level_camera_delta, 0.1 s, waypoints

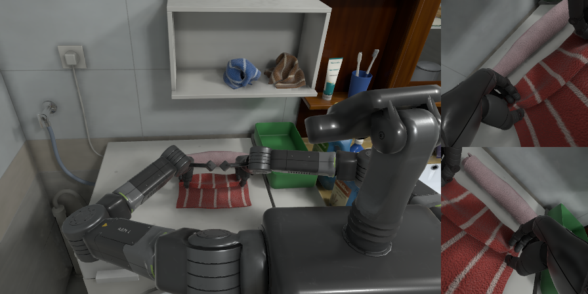R 97 761 877, -1 99 11, -20 -10 97, 15, tips 15 33 124, 21 65 126, 4 60 125, -13 66 123, -28 64 110. L -90 762 865, -1 99 10, -7 10 -99, 17, tips 15 -31 124, 21 -62 125, 4 -64 125, -13 -63 122, -29 -65 110. Base. Camera 786, 2 58 82, 100 -3 0

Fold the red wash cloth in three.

R500499500497500500510t500494500i500502500m500509500r501500499l500504500 L500500500497500499507t500503500i500494500m500498500r500497500l501497500 B500500500
